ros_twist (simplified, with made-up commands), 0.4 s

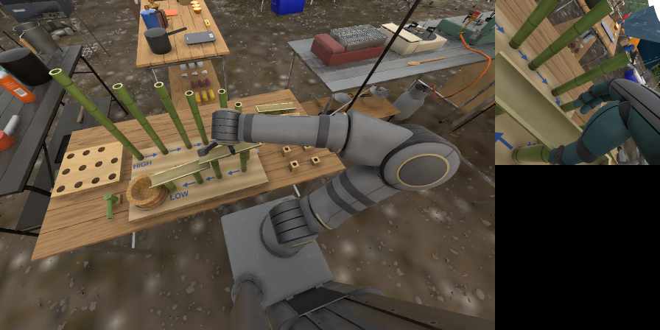R 353 90 220, 1 -14 -99, 100 -3 2, 61, tips 12 2 104, 18 75 105, 3 76 105. Base. Head -17 59. Camera 4 139 653, 50 -15 -85, -29 -96 0

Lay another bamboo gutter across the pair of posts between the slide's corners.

twist: {linear: {x: 0.062, y: -0.169, z: 0.048}, angular: {x: 0.14, y: 0.01, z: 0.03}}
gripper: {position: 0.063}
thumb: {thumb_x: 0.000, thumb_y: 0.000, thumb_z: 0.000}
index: {index_x: 0.000, index_y: 0.000, index_z: 0.000}
middle: {middle_x: 0.000, middle_y: 0.000, middle_z: 0.000}
cmd_vel: {linear: {x: 0.000, y: 0.000}, angular: {z: 0.000}}
head: {pan: 0.00, tilt: 0.00}
